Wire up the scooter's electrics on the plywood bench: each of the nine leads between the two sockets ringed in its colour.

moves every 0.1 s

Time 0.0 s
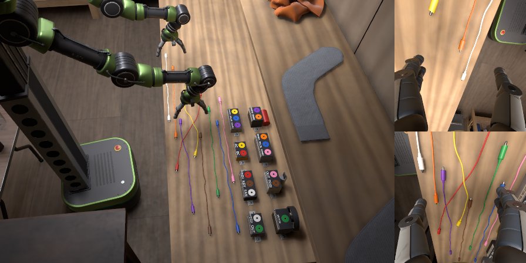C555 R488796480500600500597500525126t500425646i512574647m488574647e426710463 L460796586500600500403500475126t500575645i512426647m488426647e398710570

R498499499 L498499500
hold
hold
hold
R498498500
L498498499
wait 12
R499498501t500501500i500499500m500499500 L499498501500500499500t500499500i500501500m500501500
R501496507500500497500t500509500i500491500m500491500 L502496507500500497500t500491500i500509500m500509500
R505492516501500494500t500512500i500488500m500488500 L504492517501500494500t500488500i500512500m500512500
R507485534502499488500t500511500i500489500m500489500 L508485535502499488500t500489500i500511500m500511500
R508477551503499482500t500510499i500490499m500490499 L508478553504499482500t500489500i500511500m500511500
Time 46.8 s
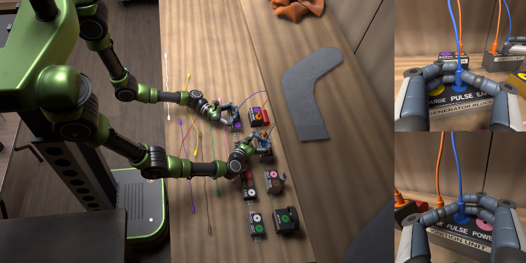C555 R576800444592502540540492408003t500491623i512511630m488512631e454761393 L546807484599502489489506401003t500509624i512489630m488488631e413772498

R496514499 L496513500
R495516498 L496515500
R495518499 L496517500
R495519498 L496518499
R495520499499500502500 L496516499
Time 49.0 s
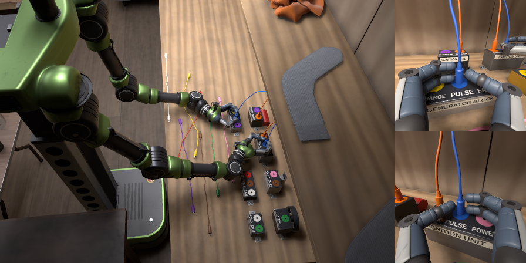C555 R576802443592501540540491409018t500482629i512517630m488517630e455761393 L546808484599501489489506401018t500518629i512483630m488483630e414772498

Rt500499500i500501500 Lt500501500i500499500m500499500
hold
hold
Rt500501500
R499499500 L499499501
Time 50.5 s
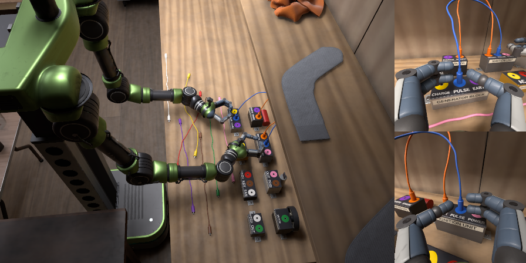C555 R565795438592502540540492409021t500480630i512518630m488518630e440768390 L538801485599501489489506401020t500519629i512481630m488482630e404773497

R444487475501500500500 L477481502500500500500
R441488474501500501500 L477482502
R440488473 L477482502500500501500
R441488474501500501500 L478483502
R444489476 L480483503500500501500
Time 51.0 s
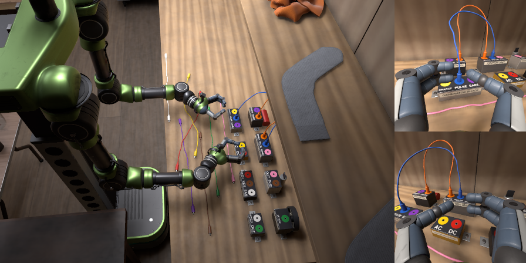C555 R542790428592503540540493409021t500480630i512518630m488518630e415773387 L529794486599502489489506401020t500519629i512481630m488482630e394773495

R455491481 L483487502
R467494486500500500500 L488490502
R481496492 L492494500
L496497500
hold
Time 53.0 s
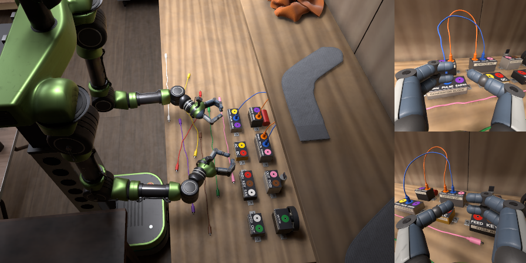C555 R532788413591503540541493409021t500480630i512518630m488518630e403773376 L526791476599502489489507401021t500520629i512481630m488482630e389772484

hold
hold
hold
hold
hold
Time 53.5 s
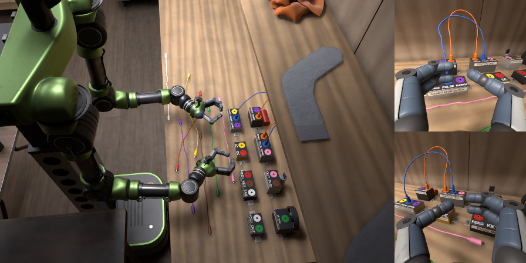C555 R532788414591503540541493409021t500480630i512518630m488518630e403773376 L526791477599502489489506401021t500520629i512481630m488482630e389772483

R499497499 L499497500
R499491500e500492500 L499491500e500492500
R499483500e500483500 L499483500e500483500
R499474500e500475500 L499474500e500475500
R499466500e500472500 L499466500e499472500
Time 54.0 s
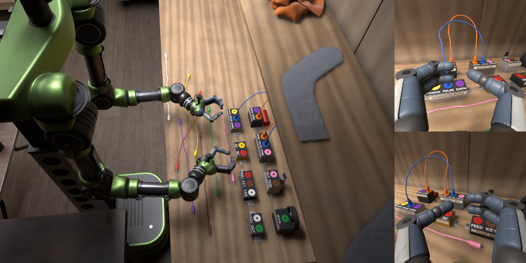C555 R532783414591503540541493409021t500480630i512518630m488518630e403769376 L526785477599502489489506401021t500520629i512481630m488482630e389769483

R499466500e500471500 L499466500e500471500
R499467500e500471500 L499467500e500471500
R499469500e500471500 L499469500e500471500
R499470500e500471500 L499470500e500471500
R499470500e500471500 L499470500e500471500
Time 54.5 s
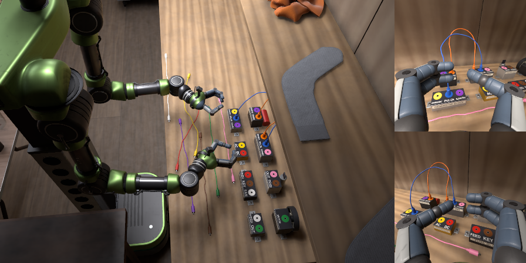C555 R532770414591503540541493409021t500480630i512518630m488518630e403758376 L526773477599502489489506401021t500520629i512481630m488482630e389757483

R499471500e500471500 L499471500e500471500
R499474500e501471500 L499474500e501471500
R499481500e501474500 L499481500e501474500
hold
R499495500
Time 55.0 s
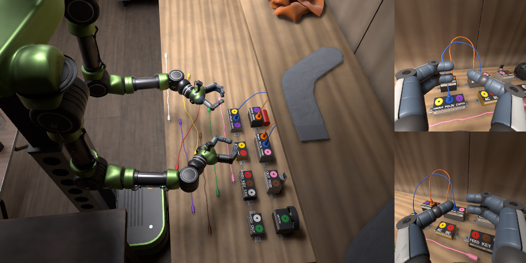C555 R532763414591503540541493409021t500480630i512518630m488518630e403747376 L526765477599502489489506401021t500520629i512481630m488482630e389747483

hold
hold
R498502498497498500500 L498501502503502500500
R496506495493495500500 L496506505507505501500
R494515491486490501500 L493514510514511504500
R492523486479486503500 L490522516521516506500
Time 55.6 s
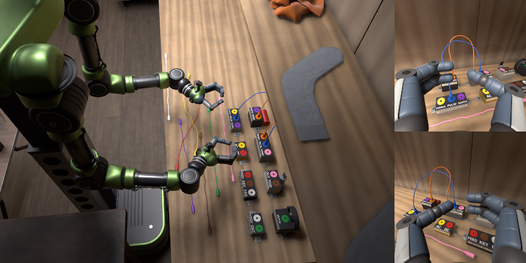C555 R531764413590505544544488411021t500480630i512518630m488518630e404747376 L525767478599504485485512402021t500520629i512481630m488482630e390746483

R490529482473482505500 L488528520526519509500
R489533480470481506500 L486532523530521511500
R488535479468481508500 L485534524531521514500
R487536479467481509500 L485534525532521516500
R487535479466482510500 L485534525532519518500
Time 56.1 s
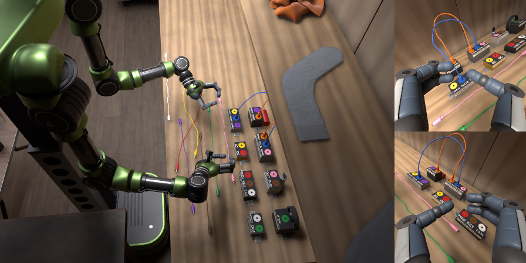C555 R527778406575532558566462435021t500480630i512518630m488518630e412747376 L520779485590527465456543421021t500520629i512481630m488482630e399747485

R487535480465483511500 L485533525532518520500
R488535481465484512500 L486533524532517521500
R488535481465486512500 L486532523532515522500
R488535481464487513500 L486533522532513523500
R488535482464489513500 L486533522532511524500
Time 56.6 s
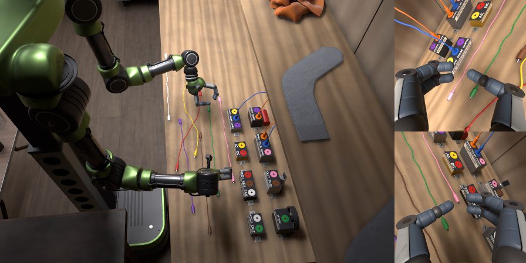C555 R522793399556567549583452472021t500480630i512518630m488518630e420747375 L514794495569564466428554456021t500520629i512481630m488482630e408747489

R487535482463491513500 L487533521532510525500
R488535483463492513500 L487533521532508525500
R488535484464494512500 L487532520531505525500
R489533485466496512500 L488530518529503523500
R491526488473497509500 L490525515524502519500
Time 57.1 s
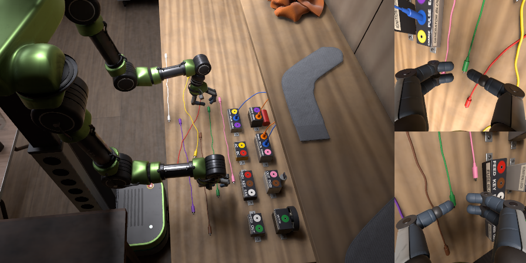C555 R517808392538591515592461503021t500480630i512518630m488518630e426746377 L509808503540591493409539484021t500520629i512481630m488482630e418745490

R493518491480499506500 L493518511518501514500
R495510494488499504500 L495510506511500508500
L497504503506500504500
R498501498497500501500
R499500500 L499499500
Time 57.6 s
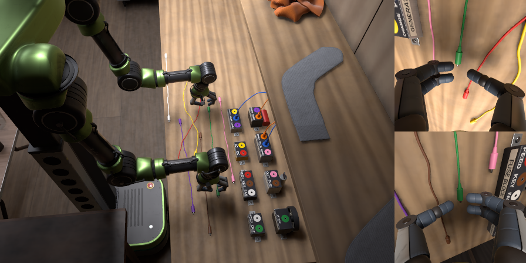C555 R515813389532595498594468511021t500480630i512518630m488518630e429745379 L507813506529595508405529490021t500520629i512481630m488482630e423744489

hold
hold
R502506502500501505500 L504506496499501506500
R505512503500502510500 L509512493499502512500
R507517504500503514500 L512517491498503516500
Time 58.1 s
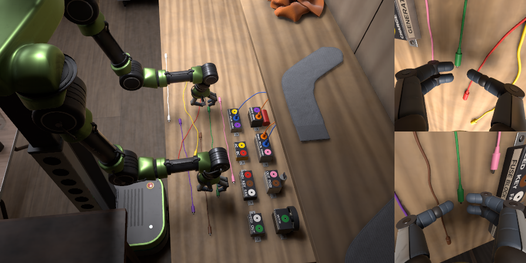C555 R516814389528596497595472510021t500480630i512518630m488518630e432744379 L508814506524597508404525491021t500520629i512481630m488482630e427743490

R507519503499503515500 L512519491498503516500
R505519502499503514500 L509519493498503514500
R503517502499503512500 L504517495499502511500
R500513501500502509500 L501513497499502507500
R499509500 L498510499500501504500
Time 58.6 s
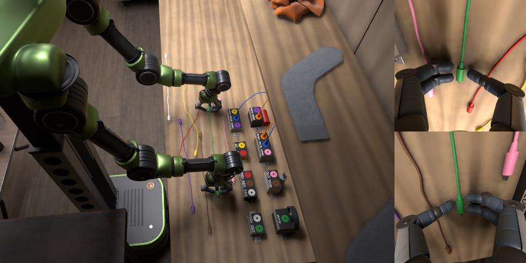C555 R518822390510599496599490506020t500481629i512518630m488518630e447739381 L511822503507600505400507494021t500520629i512481630m488482630e444736491

R498506500
Lt500500501
R500504500t500498502
Rt500501502i500496500m500496500 Lt500498502i500504500m500504500
Rt500502502i500495500m500495500 Lt500497502i500505500
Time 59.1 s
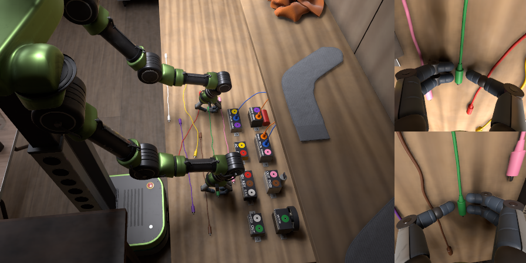C555 R517822390508600496600492506018t500483627i512517630m488517630e450738382 L511822503505600505400505495018t500518628i512482630m488483630e446735491

Ri500495500 Lm500505500
Rt500502502i500495500m500495500 Lt500497501i500505500m500505500
Rt500502502i500495500m500495500 L501503500t500497501i500505500m500505500
Rt500497502i500495500m500501500 Lt500502501i500505500m500499500
Rt500498502i500500499m500499500 Lt500502502i500501500m500501500
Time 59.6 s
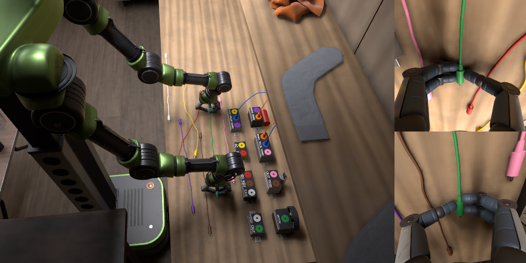C555 R517822390508600496600492506009t500486628i512511631m488512631e450738382 L511822503505600505400505495009t500514628i512488631m488487631e446735491

Rt500503499i500497498m500496498 Lt500497499i500503498m500504498
Rt500509496i500494496m500492496 Lt500491496i500506496m500508496
Rt500512494i500491495m500490495 Lt500488493i500509495m500510495
Rt500510495 Lt500489494
Ri500491495
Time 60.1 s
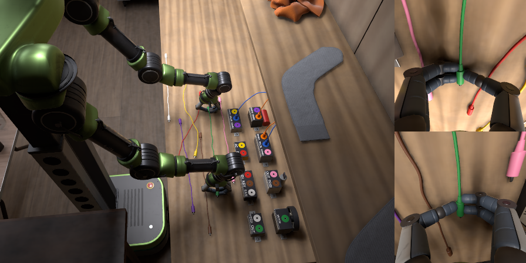C555 R518823390508600496600492506006t500488626i512510630m488511630e450738382 L511823503505600505400505495006t500512626i512490630m488489630e446735491

hold
hold
R499500500500500498500t500516490i500486492m500485491 L499500499500500499500t500484489i500514492m500515491
R499497500500500497500t500522483i500481487m500479486 L499497499500500497500t500478482i500519487m500520487
R498492501500500494500t500522482i500480487 L498492499500500494500t500478481m500521486
R497486501500500491500i500480486m500478485 L497486498500500491500t500478482i500520487
